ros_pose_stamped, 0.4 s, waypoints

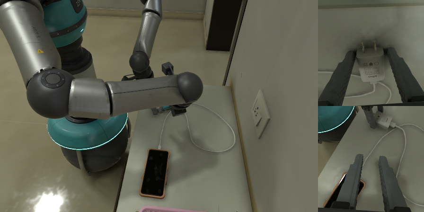R 375 -189 175, -22 50 -84, 92 40 0, 25. L 319 -26 14, 23 3 -97, -7 100 1, 53. Camera 399 -702 714, -7 69 -72, 100 10 0
right_pose: {position: {x: 0.3750, y: -0.1891, z: 0.1751}, orientation: {x: -0.524, y: -0.804, z: -0.155, w: 0.236}}
right_gripper: {position: 0.0252}
left_pose: {position: {x: 0.3191, y: -0.0263, z: 0.0142}, orientation: {x: -0.033, y: 0.993, z: 0.011, w: 0.115}}
left_gripper: {position: 0.0533}

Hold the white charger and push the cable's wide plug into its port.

right_pose: {position: {x: 0.3749, y: -0.1893, z: 0.1750}, orientation: {x: -0.524, y: -0.804, z: -0.155, w: 0.236}}
left_pose: {position: {x: 0.3181, y: -0.0267, z: 0.0176}, orientation: {x: -0.030, y: 0.993, z: 0.009, w: 0.116}}
left_gripper: {position: 0.0598}
